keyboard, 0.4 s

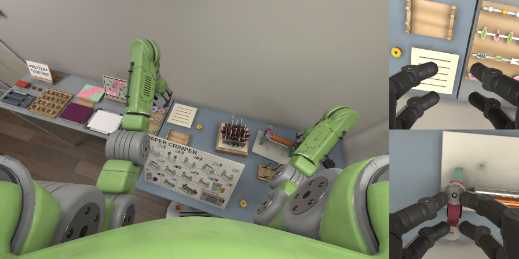R 529 728 303, 8 100 2, -94 7 35, 10, tips 18 -13 147, 18 13 146, -18 13 146, -18 -13 147. L -159 593 461, 0 100 0, -99 0 15, 34, tips 19 25 147, 18 -25 147, -18 -24 146, -18 25 147. Base. Head 0 62. Camera 858, 0 88 47, 100 0 0

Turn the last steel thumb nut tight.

R> a14 f2 s2 k4 q48 l1 x1 L> x1
